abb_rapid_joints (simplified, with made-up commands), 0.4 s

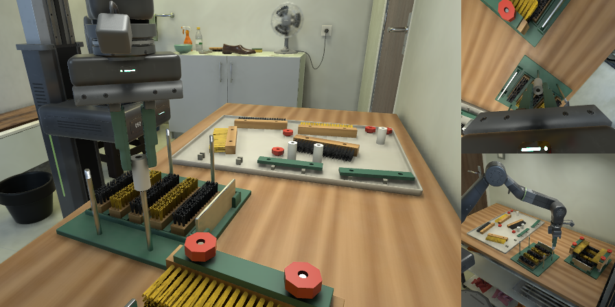R joints 44 55 57 0 68 9, 471 -497 150, 0 0 -100, -80 -60 0, 18. Torso joints 434. Base. Camera 693 -799 301, -30 88 -38, 95 32 -1
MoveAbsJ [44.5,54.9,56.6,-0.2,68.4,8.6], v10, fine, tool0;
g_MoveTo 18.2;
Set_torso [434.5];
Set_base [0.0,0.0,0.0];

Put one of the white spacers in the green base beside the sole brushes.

MoveAbsJ [44.5,55.6,57.1,-0.2,67.2,8.6], v30, fine, tool0;
g_MoveTo 11.0;
